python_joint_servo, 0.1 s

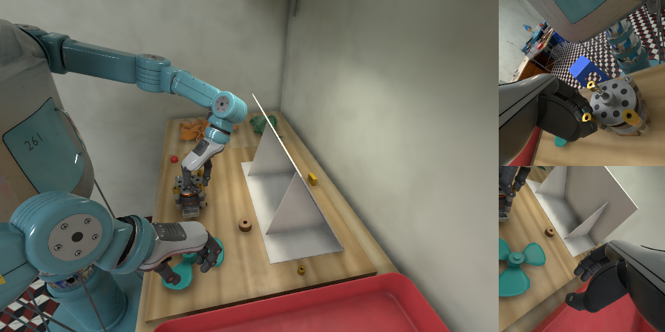R joints 76 83 -81 128 64 -49 29, 429 -308 166, 0 0 -100, 92 39 0, 32, tips 15 23 124, 24 70 125, 6 70 126. L joints 83 0 -88 51 115 -88 -99, 451 -34 115, 0 0 -100, 85 53 0, 13, tips 18 -31 125, 25 -59 126, 7 -58 125. Torso joints 318. Base. Camera 482 -544 547, 16 79 -60, 98 -20 1
right.servo_j([1.332, 1.456, -1.406, 2.233, 1.115, -0.857, 0.514])
right.gripper.move(0.032)
right.move_thumb(0.015, 0.023, 0.124)
right.move_index(0.024, 0.070, 0.125)
right.move_middle(0.006, 0.070, 0.126)
left.servo_j([1.454, -0.005, -1.535, 0.895, 2.007, -1.532, -1.723])
left.gripper.move(0.013)
left.move_thumb(0.018, -0.031, 0.125)
left.move_index(0.025, -0.059, 0.126)
left.move_middle(0.007, -0.058, 0.125)
torso.move(0.318)
base.move(0.000, 0.000, 0.000)

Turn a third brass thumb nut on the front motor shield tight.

right.servo_j([1.334, 1.457, -1.405, 2.236, 1.117, -0.860, 0.514])
right.move_thumb(0.015, 0.024, 0.124)
left.servo_j([1.451, 0.152, -1.551, 1.148, 1.995, -1.277, -1.355])
left.gripper.move(0.017)
left.move_thumb(0.017, -0.029, 0.125)
left.move_index(0.025, -0.062, 0.126)
left.move_middle(0.007, -0.062, 0.125)
torso.move(0.317)
